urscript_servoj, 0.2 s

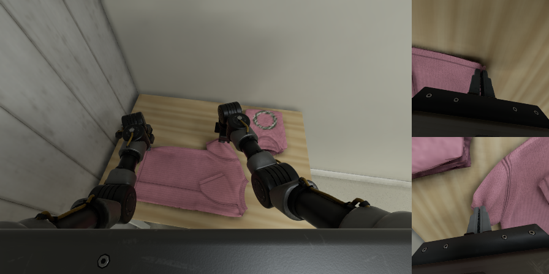R joints 30 -11 -15 53 2 -81 115, 584 -80 59, 5 4 -100, -99 15 -4, 2. L joints 22 -2 -1 64 19 -83 63, 557 267 34, 5 1 -100, 99 -15 5, 4. Torso joints 945. Base. Head 0 58. Camera 119 0 826, 53 0 -85, 0 -100 0
servoj([0.5306, -0.1872, -0.2580, 0.9206, 0.0316, -1.4205, 2.0048]) # right
rq_move(250) # right
servoj([0.3911, -0.0336, -0.0120, 1.1166, 0.3401, -1.4504, 1.1082]) # left
rq_move(246) # left
set_torso([0.945])
set_base([0.000, 0.000, 0.0000])
set_head([-0.0005, 1.0124])

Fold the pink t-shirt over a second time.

servoj([0.4633, -0.1771, -0.2714, 1.1006, 0.0408, -1.5032, 1.9994]) # right
rq_move(247) # right
servoj([0.3588, -0.0303, -0.0222, 1.1920, 0.3506, -1.4676, 1.1042]) # left
rq_move(243) # left
set_base([0.000, 0.000, 0.0005])
